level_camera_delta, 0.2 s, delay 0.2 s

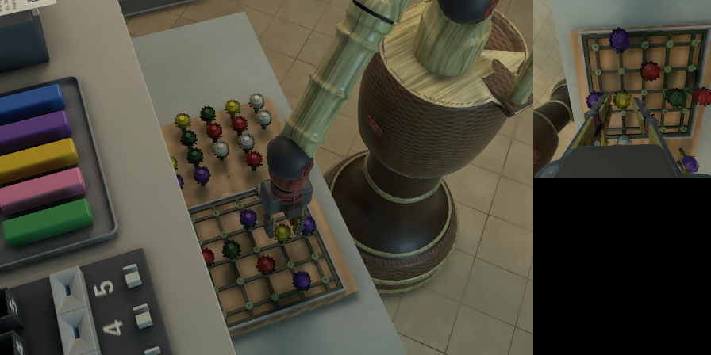R 63 1163 570, 0 100 0, -94 0 -34, 42. Camera 1272, 2 86 51, 100 -2 0

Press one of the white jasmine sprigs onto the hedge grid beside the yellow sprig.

R489469565
